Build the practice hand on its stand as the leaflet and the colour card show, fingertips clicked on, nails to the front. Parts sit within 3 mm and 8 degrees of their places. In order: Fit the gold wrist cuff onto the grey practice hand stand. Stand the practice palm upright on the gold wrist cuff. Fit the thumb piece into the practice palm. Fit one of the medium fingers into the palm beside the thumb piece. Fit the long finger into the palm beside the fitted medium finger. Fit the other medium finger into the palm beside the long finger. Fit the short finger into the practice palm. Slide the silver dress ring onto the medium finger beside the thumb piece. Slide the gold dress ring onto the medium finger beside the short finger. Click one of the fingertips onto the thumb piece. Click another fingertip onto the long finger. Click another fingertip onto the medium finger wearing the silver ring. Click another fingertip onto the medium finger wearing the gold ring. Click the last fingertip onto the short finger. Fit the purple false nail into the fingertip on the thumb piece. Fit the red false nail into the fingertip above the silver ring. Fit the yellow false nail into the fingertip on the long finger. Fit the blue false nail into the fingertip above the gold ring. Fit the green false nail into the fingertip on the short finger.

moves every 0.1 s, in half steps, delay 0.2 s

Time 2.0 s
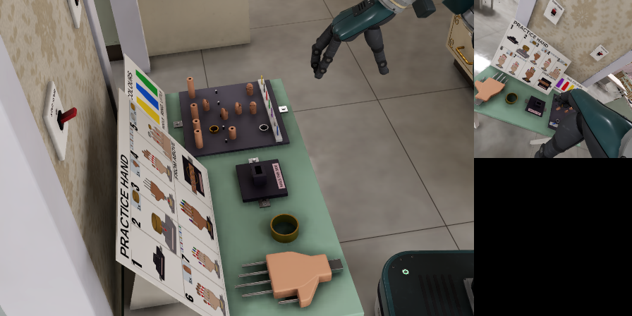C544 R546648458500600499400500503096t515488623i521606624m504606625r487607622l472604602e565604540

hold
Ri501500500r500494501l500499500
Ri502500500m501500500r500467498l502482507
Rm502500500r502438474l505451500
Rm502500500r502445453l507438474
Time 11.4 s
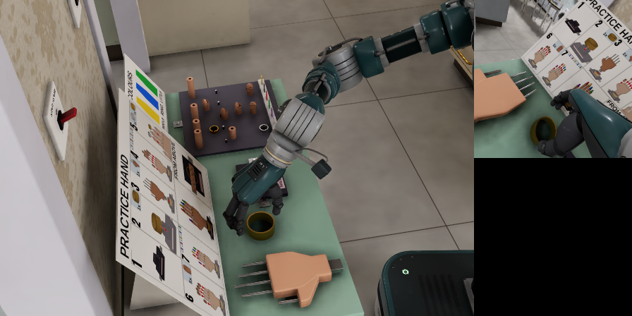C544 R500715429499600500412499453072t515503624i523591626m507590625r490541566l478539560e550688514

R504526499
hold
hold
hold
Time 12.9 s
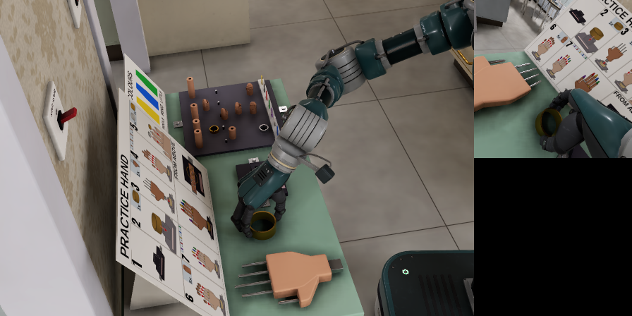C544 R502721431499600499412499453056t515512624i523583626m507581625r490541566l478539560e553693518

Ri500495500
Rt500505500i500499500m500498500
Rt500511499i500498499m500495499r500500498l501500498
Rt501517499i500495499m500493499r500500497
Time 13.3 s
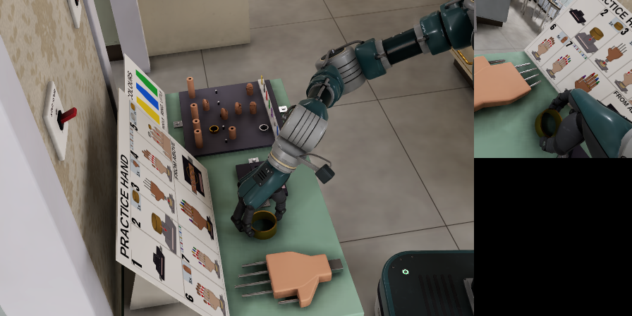C544 R502721431499600499412499453055t515509624i523578626m507581625r490541566l478539560e553693518

R500496500i499493499l501500497
R501476507t501515498i499491499m499492498r500500497
R501456518m499491498r500500497l501500497
R501450545e496476539
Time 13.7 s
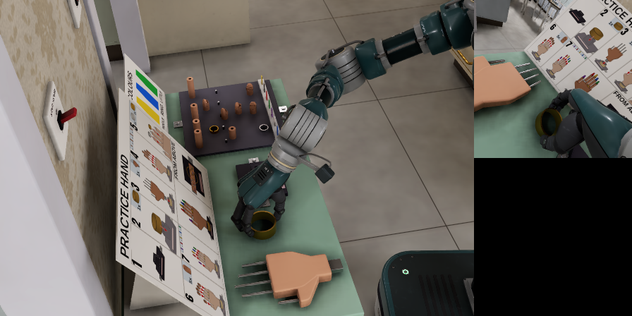C544 R501720431499600499412499453051t515513624i524579625m507580625r490540564l479539557e553692518

R503460574r500500497l500500498e504480564
R500468592l500500498e512484578
R500474595501500499500
R499474593t501516498r500501497l500501498
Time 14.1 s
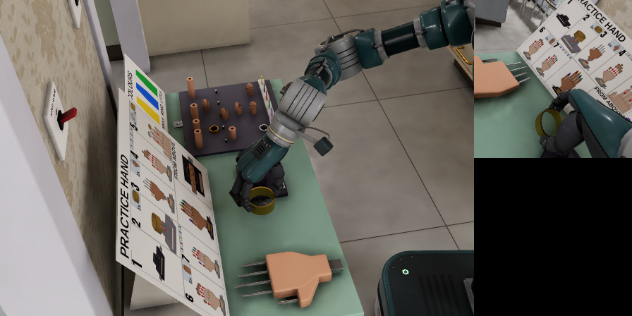C544 R501711443499600499412498453051t515512624i523578625m506579625r490540560l479540554e552689526

R501478586
R502500564
R501518537r500501499l500501499
R501520513
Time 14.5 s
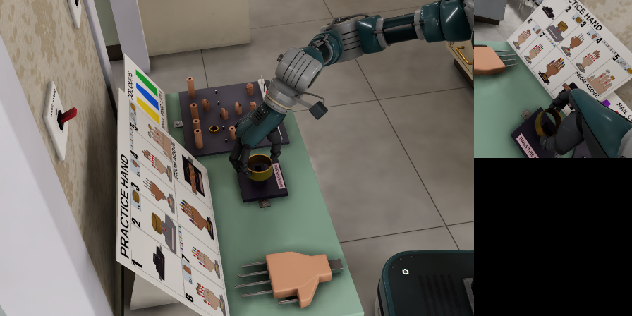C544 R501707462499600499411499453051t515512624i523578625m506579625r490541557l478540552e557686542

hold
Rt500516498r500501499l500501499
hold
hold
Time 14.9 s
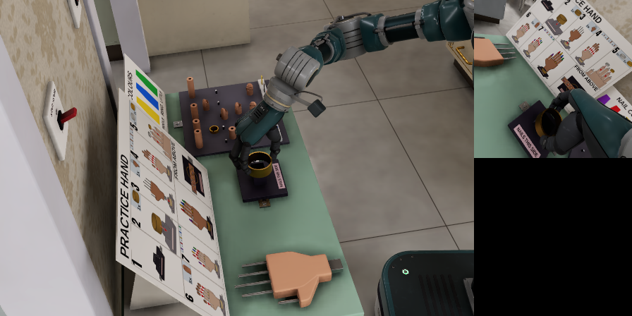C544 R501710465499600499412499453051t515512624i523578625m506579625r490542557l478541551e559688546

R500500497
R499504499501500501500
R499506499
R501506499
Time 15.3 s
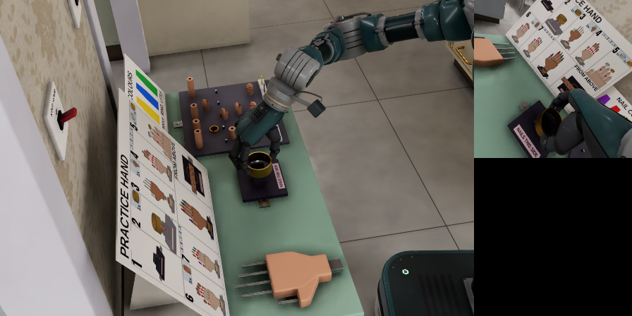C544 R501710465499600499412499453051t515512624i523578625m506579625r490542556l478542551e559688546

R503506497
R503506497
hold
hold
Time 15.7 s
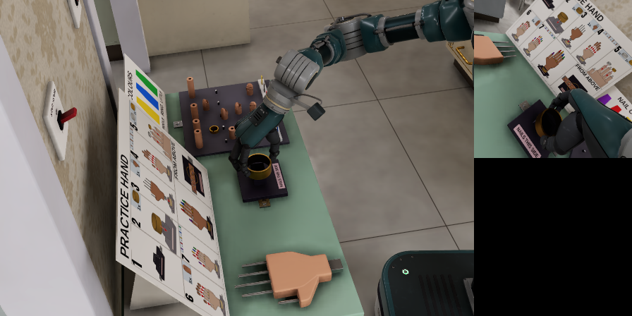C544 R501711465499600500412499453051t515512624i523578625m506579625r490542556l478542551e560688546

hold
R501510499
R501524499
R501530499
R501526499m501493498r499501500
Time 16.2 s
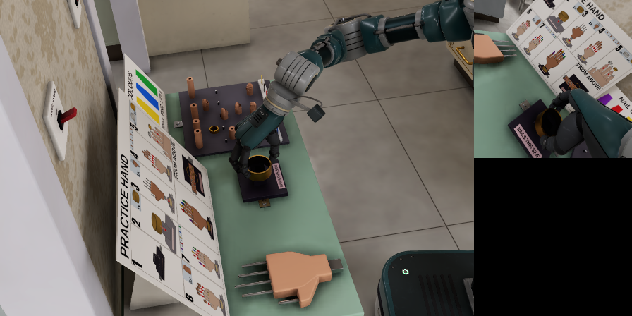C544 R501713465499600500412499453051t515512624i523578625m506579625r490542556l478542551e560689546

R501514499
R503506497
hold
hold
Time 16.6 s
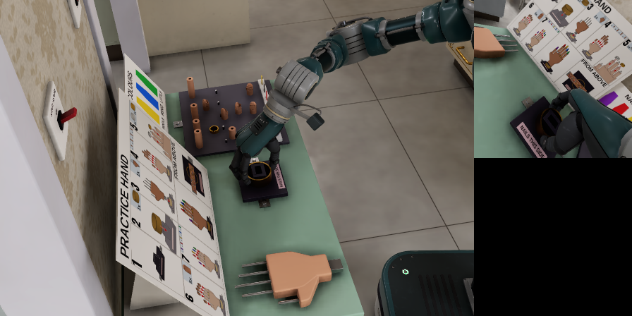C544 R501718465499600500412499453051t515512624i524578625m507579625r490543556l478542551e561691546

Rt501512499i499494499m500494499
Rt500504500i500498500m500498500
Rt500499500i500501500m500501500
Rt500499500i500501500m500501500
Rt500498500i500502500m500502500
Rt500498500i500502500m500502500
Rt500495500i500507500m500506500r500499501l500499501
Rt500493500i500510500m500508500r500500503l501497503
Rr500499504l501497504
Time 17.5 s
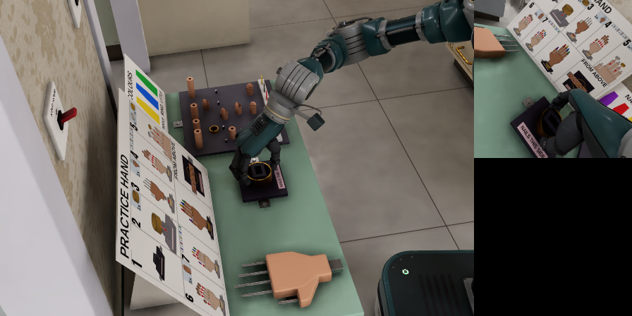C544 R501718465499600500412499453056t514510624i524580625m507582625r490543556l478542551e561691546

Rl500500504
Rt501499500r500498506l500500503
hold
R501494499r500499504l501500502
